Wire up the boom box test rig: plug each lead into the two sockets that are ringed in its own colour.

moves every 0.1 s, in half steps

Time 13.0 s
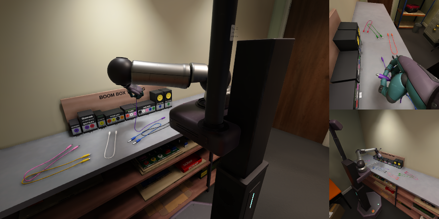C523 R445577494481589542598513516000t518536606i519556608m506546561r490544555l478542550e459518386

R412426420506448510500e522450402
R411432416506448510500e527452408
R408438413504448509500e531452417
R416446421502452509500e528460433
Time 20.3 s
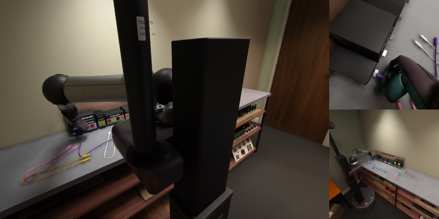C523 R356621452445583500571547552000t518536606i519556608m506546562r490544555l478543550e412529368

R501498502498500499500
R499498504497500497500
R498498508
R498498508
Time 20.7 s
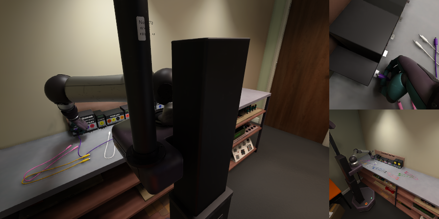C523 R355621452446584499572547551000t518536606i519556608m506546562r490544555l478543550e412530370

R498498508
R498498508
R496496507498502499500
R495496509496508499500
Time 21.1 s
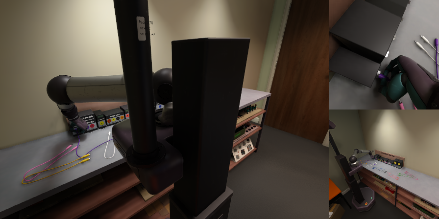C523 R355621453446584499572547551000t518536606i519556608m506546562r490544555l478543550e413530372

R495494511495512497500t502515492i504485490m500499501l500499501
R494494513495512497500t502518490i504482488
R494494513497510497500t504520487i505480485
R492496514496508499500t505523485i506478483l501500500
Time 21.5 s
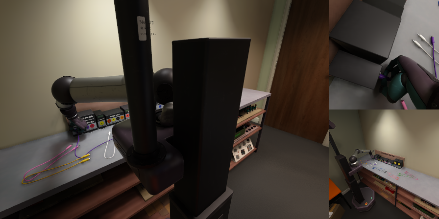C523 R354620454448586500577547544000t516536606i519556608m506545562r490544556l477542551e413532376

R492496514498506499500t506525482i506476480
R491496518498504499500t506527481i507475479
R490496520498504499500t506526480
R490496522498504499500
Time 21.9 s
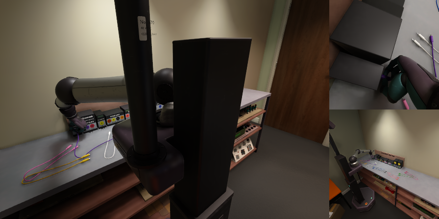C523 R353620455449586500578547541000t515537605i518557608m506545562r490544556l478542551e414533379

Rt507526481
hold
R499496510503494503500
R503498505507484506500
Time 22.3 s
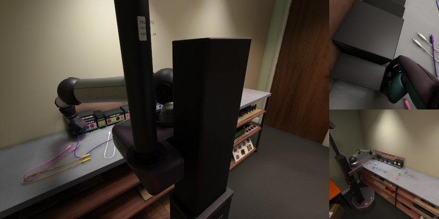C523 R352620456448586500578547542000t514538605i518557608m506545562r490544556l478542551e414534381

R506498500509482506500
R507500498507484504500
R507498498506490502500
R506498500
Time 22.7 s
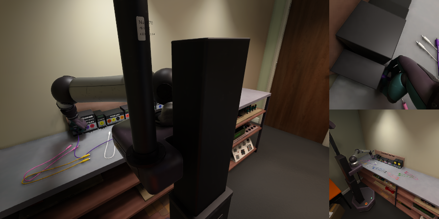C523 R353621455447584499573547550000t516537605i518557608m506545562r490544556l478542551e413532376

R506498502
hold
hold
hold
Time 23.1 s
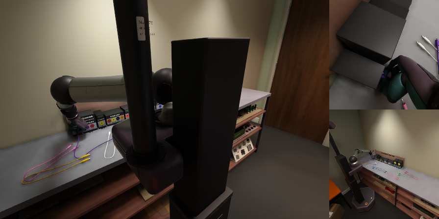C523 R353621455447584499573547550000t516537605i518557608m506545562r490544556l478542551e413531375

hold
hold
hold
Rt504523484i505477483
Rt501510494i502489494
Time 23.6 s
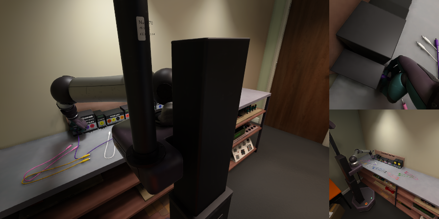C523 R353621455447585499573547550000t516537605i519557608m506545562r490544556l478542551e413531375

Rt500499500i500501500
Rt500497500i500503500
Rt500496501i499505500
Rt501493501i499508499m500499504r500498504l500499503
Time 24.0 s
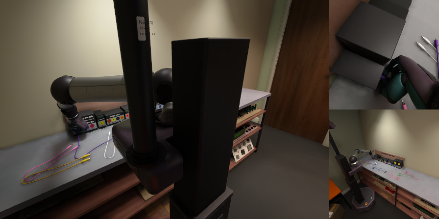C523 R353621456447585499573546550005t516533606i518561608m506545563r490544556l478542551e413531375

Rt502493501i499506499m500499506r500499504
Rt502497500i500503500m500500507r500499504l501498506
Rm500500506r501497504l501499503
Rm500500505r501498504
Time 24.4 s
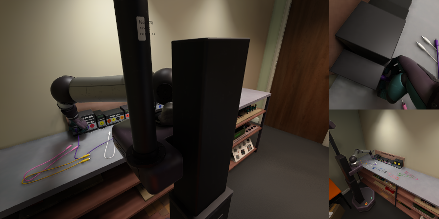C523 R353621456447585499573546550011t518528606i518565608m506544571r490540562l478540556e413531375

Rt500501500m500500504r500499504l500500502
R506492500r500501503
R510482501r500500502
R523464498500506500500r500500502l500500502
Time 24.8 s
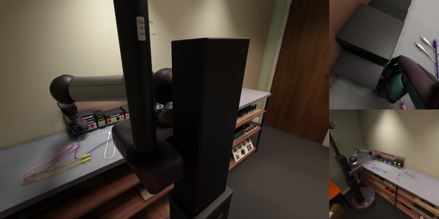C523 R354619456447585499573547550011t518529607i518565608m506544574r490540565l478540558e413531375

R538446491503514497500e496466462
R556434476507534489500l501500501e494472436
R573430460511554482500e497480418
R593442457511568476500e499496425
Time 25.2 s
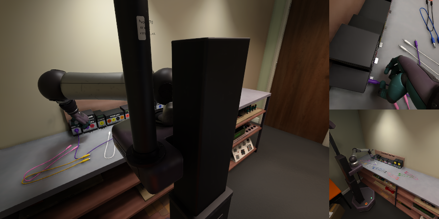C523 R363609452453587513584540536010t518529607i518565608m506544574r490540566l479540559e412525366

R609458465511576474500
R623474481508578471500
R629488491506578471500
R633502497502578469500
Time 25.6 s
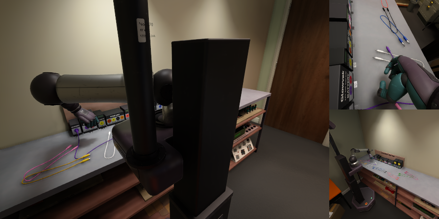C523 R384605449478592532597525496010t518529607i518565608m506544574r490540566l479540559e412526359

R633514497498578468500
R633524499496580470500e501538556
R629534500491578471500e502542571
R612548499492568475500
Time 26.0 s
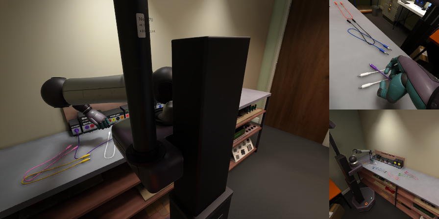C523 R406609449509594533588508453010t518529607i518565608m506544574r490540566l479540559e412531366

R591566500491554481500
R558564499493534488500
R531556500
R513536499
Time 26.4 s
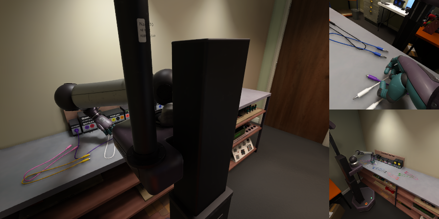C523 R416620449522594526577500437010t518529607i518565608m506544574r490540566l479540559e414538376

hold
R502504499
hold
hold
R520496501t499490501i499509499
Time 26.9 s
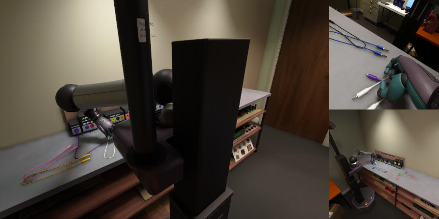C523 R416621449522594526577500437011t518529607i518565608m506544574r490540566l479540559e414539376

R539494502t497483507i497520509
R555492502t498480514i498520516
R555492502500498500500t499485514e498498483
R541494501i500506506e498502483
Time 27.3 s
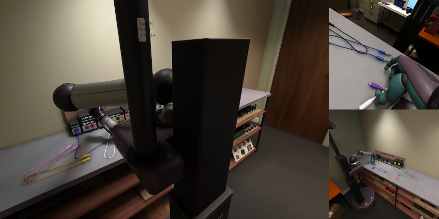C523 R424620449521594526578500437044t515507621i515587623m506544574r490540566l479540559e413538374

R523496500t500497503
Rt500498501
hold
hold
